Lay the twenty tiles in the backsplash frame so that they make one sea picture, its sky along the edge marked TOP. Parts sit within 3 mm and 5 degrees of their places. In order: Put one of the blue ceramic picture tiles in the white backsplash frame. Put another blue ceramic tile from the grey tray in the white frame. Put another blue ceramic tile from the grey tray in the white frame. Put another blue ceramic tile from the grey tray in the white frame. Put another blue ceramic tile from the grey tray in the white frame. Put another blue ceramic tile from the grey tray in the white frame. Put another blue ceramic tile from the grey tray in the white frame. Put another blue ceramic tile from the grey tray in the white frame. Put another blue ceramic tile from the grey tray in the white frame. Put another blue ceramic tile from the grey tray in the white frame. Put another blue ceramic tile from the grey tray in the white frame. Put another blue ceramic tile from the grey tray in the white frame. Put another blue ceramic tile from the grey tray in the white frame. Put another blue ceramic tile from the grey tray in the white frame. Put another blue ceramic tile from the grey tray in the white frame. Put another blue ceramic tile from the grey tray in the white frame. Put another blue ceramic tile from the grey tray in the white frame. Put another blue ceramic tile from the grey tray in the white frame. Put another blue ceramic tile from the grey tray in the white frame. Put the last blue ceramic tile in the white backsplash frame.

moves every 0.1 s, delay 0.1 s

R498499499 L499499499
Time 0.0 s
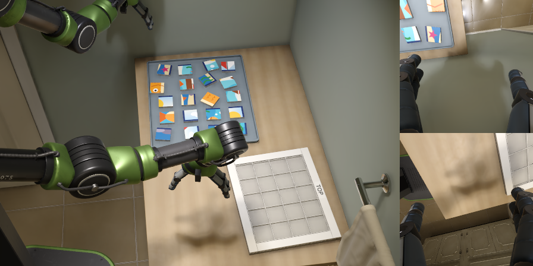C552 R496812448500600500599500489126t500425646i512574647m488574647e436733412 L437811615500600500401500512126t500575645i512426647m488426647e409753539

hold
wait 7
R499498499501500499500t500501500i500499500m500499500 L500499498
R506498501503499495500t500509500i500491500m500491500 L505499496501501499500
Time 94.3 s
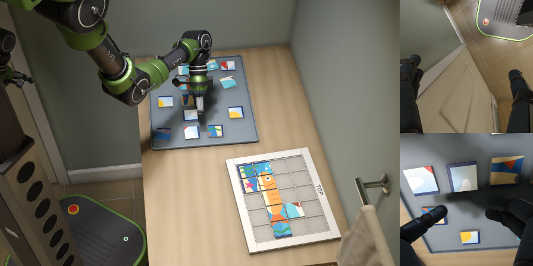C552 R495849555500600500494500600051t500465632i512533633m488533633e447767503 L345835553510598519454521414126t500575645i512426647m488426647e309752485

R476515543
R485512526
R492508514
R496504505
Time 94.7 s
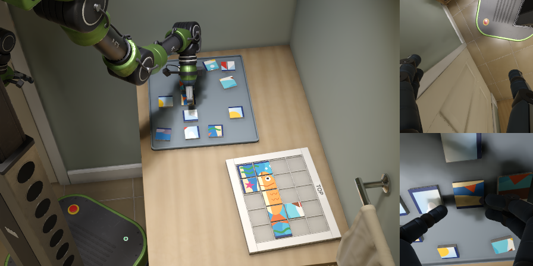C552 R488854569501600500496500600051t500465632i512533633m488533633e450762516 L345835553510598518454521414126t500575645i512426647m488426647e309752485

hold
hold
hold
hold
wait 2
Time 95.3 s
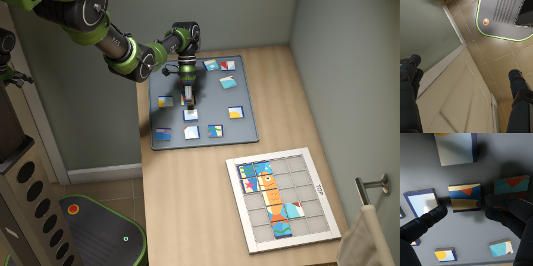C552 R487855570500600500496500600051t500465632i512533633m488533633e450761518 L345835553510598518454521414126t500575645i512426647m488426647e309752485

R500499498
hold
hold
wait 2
R500506500
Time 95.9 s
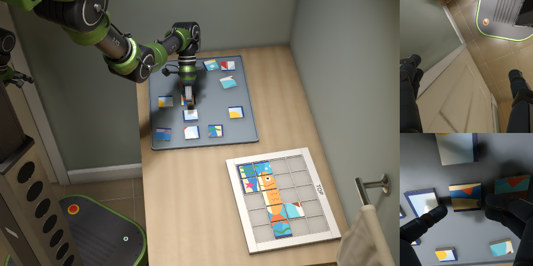C552 R487855570500600500496500600051t500465632i512533633m488533633e450761518 L345835553510598518454521414126t500575645i512426647m488426647e309752485

R500512501499500501500
R500515501
R500514500
R499511499
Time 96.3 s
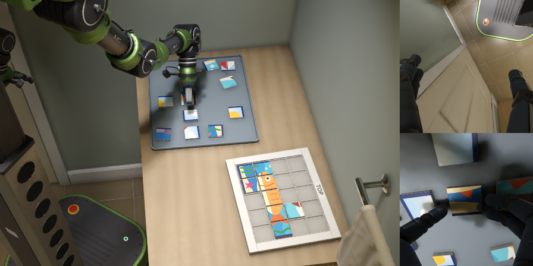C552 R487858570500600499496500600051t500465632i512533633m488533633e452759521 L345835553510598518454521414126t500575645i512426647m488426647e309752485

R499507499
R499504499
hold
hold
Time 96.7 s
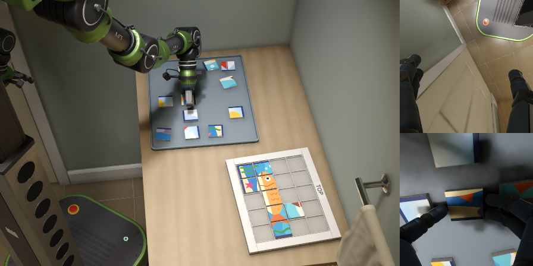C552 R487861570499600499496501600051t500465632i512533633m488533633e453758524 L345835553510598518454521414126t500575645i512426647m488426647e309752485

Rt500504498i500496498m500496498
Rt500512498i500488498m500488498
Rt500512498
Rt500499500i500502500m500502500
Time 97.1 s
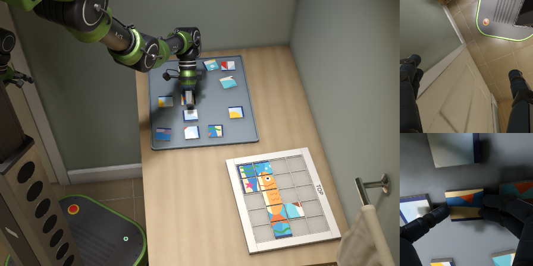C552 R487861570499600499496501600040t500471630i512528631m488528631e454757524 L345835553510598518454521414126t500575645i512426647m488426647e309752485

Rt500498499i500503499m500503499
hold
Rt500505498i500495498m500495498
Rt500506498m500494498
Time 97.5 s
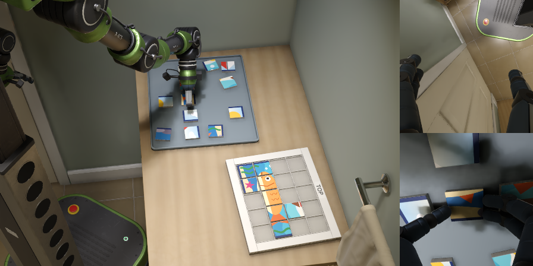C552 R487861570499600499496501600041t500471629i512529631m488530631e454757524 L345835553510598518454521414126t500575645i512426647m488426647e309752485

Rt500505499m500495499
hold
Rt500504499m500495499
Rt500505499i500495499
hold
R500499499
R500495499502500499500
R501490497503501497500
R504482488506508495500t500506497
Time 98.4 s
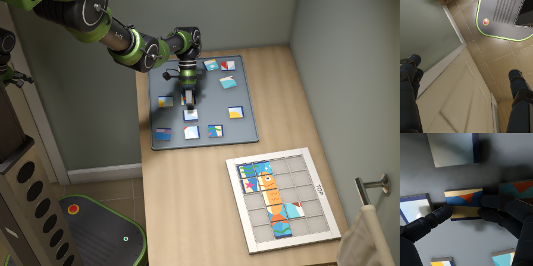C552 R487860570500600500496500600038t500472629i512527631m488527631e453758523 L345835553510598518454521414126t500575645i512426647m488426647e309752485

R510476476508518494500
R519473456511533494500
R528473439513548495500
R535478424515560497500
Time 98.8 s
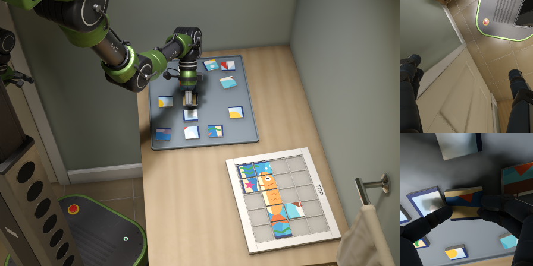C552 R490854565506600507511493599037t500472629i512527631m488527631e448765509 L345835553510598518454521414126t500575645i512426647m488426647e309752485

R540484415515567500500
R542490411514571503500
R542495410513572507500
R542498410511573509500
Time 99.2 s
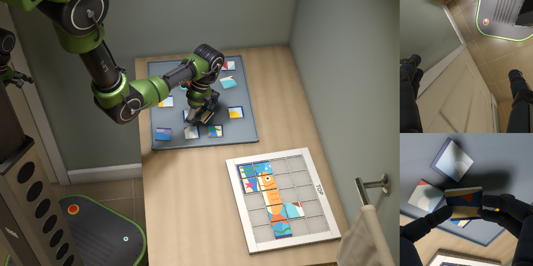C552 R502849540515598515570479568037t500473629i512527631m488527631e442771489 L345835553510598518454521414126t500575645i512426647m488426647e309752485

R542499410510573511500
R543500410507573513500
R543500409506573514500
R544500409504574514500
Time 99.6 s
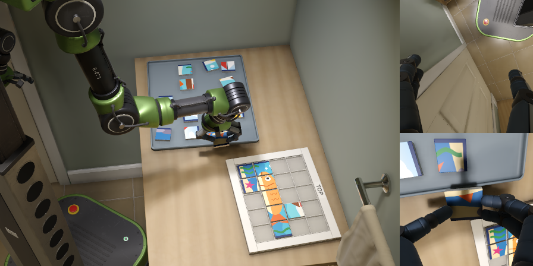C552 R515848513516598515599484496037t500473629i512527631m488527631e443771482 L345835553510598518454521414126t500575645i512426647m488426647e309752485

R543502409502573514500
R542505413500571513500
R538509418499567512500
R531512433497555510500
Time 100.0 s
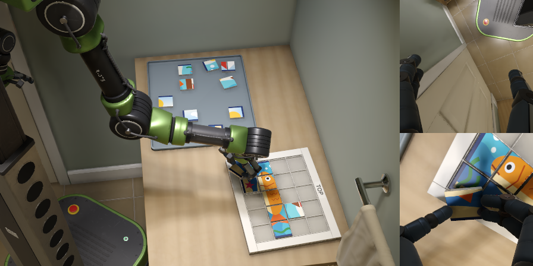C552 R529849485509599508568500427037t500473629i512527631m488527631e453769477 L345835553510598519454521414126t500575645i512426647m488426647e309752485

R523513450496542508500
R514511469496526506500
R507507484
hold
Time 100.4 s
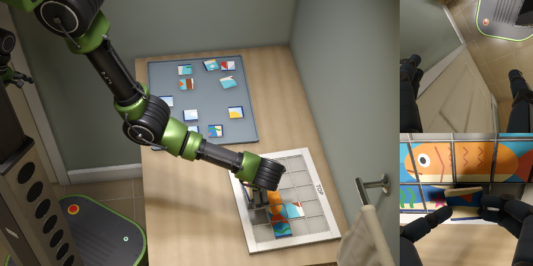C552 R537853467502600503525502403037t500473629i512527631m488527631e463766470 L345835553510598519454521414126t500575645i512426647m488426647e309752485

hold
R499500500
hold
hold
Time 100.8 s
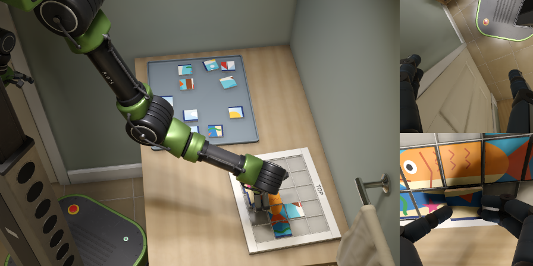C552 R538854465500600501518501402037t500473629i512527631m488527631e465765469 L345835553510598519454521414126t500575645i512426647m488426647e309752485

hold
hold
R499499501
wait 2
R498501501500501500500
R497503500
R496506500
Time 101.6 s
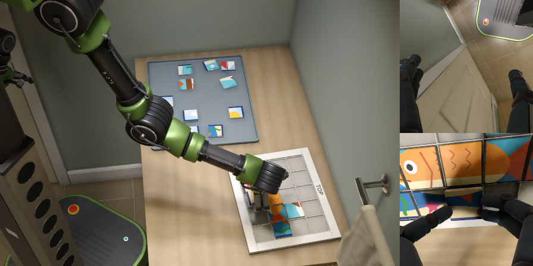C552 R538855465500600501518501402037t500473629i512527631m488527631e465765469 L345835553510598519454521414126t500575645i512426647m488426647e309752485

R497507500
R498507500
R499505500t500505499i500496499m500496499
R499503500t500502500i500499500m500499500
